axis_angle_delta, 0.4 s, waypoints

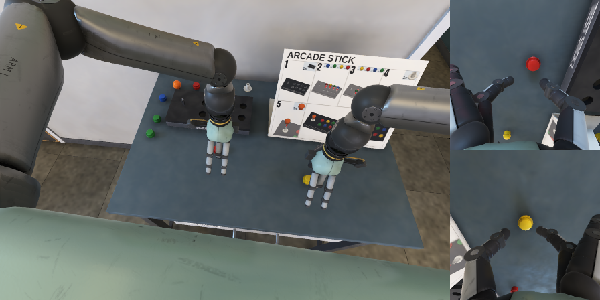R 428 -228 854, 0 1 -100, -100 1 0, 45, tips 0 -36 145, 23 103 129, 0 27 147, -23 103 129. L 482 72 868, 0 0 -100, 100 -1 0, 44, tips 0 35 145, 23 -103 129, 0 -27 147, -23 -99 133. Base. Head 8 60. Camera 122 8 1478, 49 7 -87, 14 -99 0

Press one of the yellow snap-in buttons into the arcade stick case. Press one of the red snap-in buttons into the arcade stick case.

right position: 0.0 0.0 -1.2; rotation: 0.88 -0.35 -0.33 0.1; gripper: 3.7; thumb: 0.0 0.8 0.0; index: 0.0 -0.1 0.0; middle: 0.0 -0.1 0.0; ring: 0.0 0.0 -0.1
left position: 1.6 1.5 -0.9; rotation: 0.41 -0.87 0.27 0.1; gripper: 3.9; thumb: 0.0 -0.6 -0.1; index: 0.0 0.0 0.0; middle: 0.0 0.1 0.0; ring: 0.0 -0.4 -0.4
base: 0.0 0.0 0.0
head: -0.1 -0.1
